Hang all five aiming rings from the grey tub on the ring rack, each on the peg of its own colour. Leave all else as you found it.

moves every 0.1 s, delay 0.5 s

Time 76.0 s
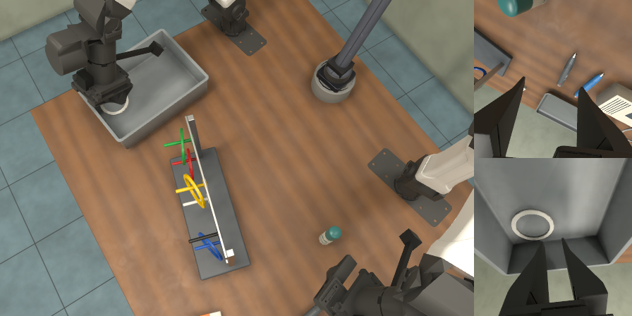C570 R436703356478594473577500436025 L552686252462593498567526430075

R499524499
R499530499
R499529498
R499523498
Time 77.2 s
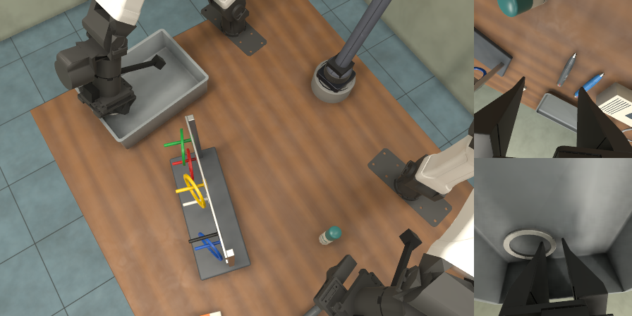C570 R435714355477593473576501436025 L552686252462593498567526430075

hold
hold
R502489498499499498500
R504471495496497496500
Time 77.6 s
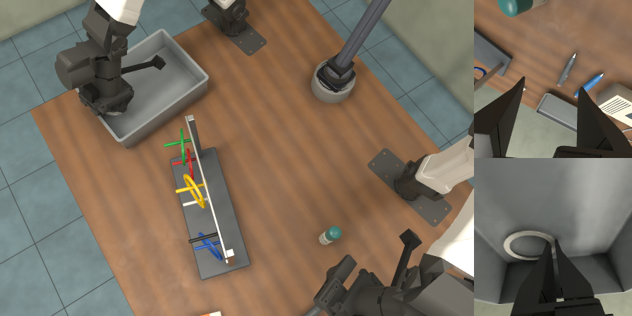C570 R435714355476593473576501435007 L552686252462593498567526430075

R508455489491494494500
R511445483487493492500
R513447477485492490500
R515456472486490488500
R516464468487489488500
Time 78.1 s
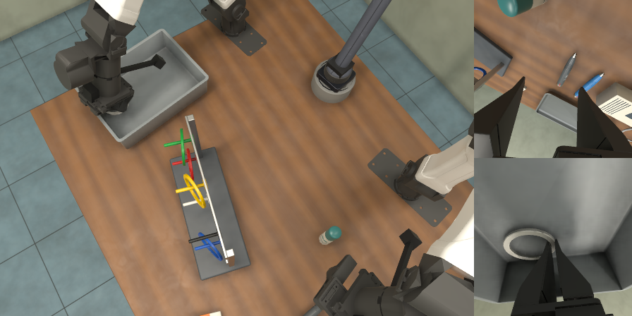C570 R436712355479594472577499436007 L552686252462593498567526430075

R516473464488488487500
R519480458489487486500
R521484453489486486500
R523486451489487487500
